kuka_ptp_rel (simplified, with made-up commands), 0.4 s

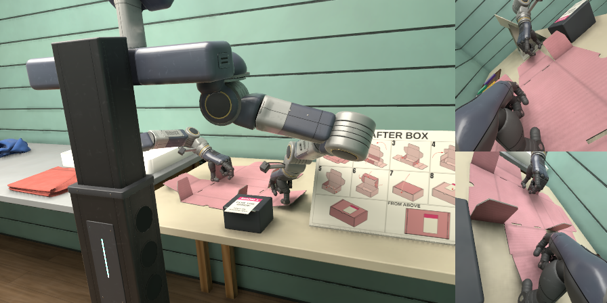R joints 82 71 -121 107 73 -26 -16, 412 -215 24, 7 7 -99, 73 68 10, 28, tips 16 17 107, 16 76 107, 6 44 74, -10 40 66, -21 39 60. L joints 21 55 -63 42 102 -78 -94, 542 57 24, -4 -27 -96, 15 95 -28, 28, tips 17 -17 107, 16 -77 108, 6 -44 74, -10 -40 66, -21 -39 60. Torso joints 569. Base. Camera -767 -640 532, 86 44 -25, 43 -90 -8

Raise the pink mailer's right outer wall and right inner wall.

R: PTP_REL {A1 -0.16, A2 1.02, A3 -0.04, A4 -0.88, A5 4.22, A6 0.43, A7 -3.86}
R: GRIP(28.1)
L: PTP_REL {A1 -3.46, A2 -1.41, A3 1.09, A4 -4.04, A5 -0.20, A6 2.62, A7 -2.16}
L: GRIP(27.9)
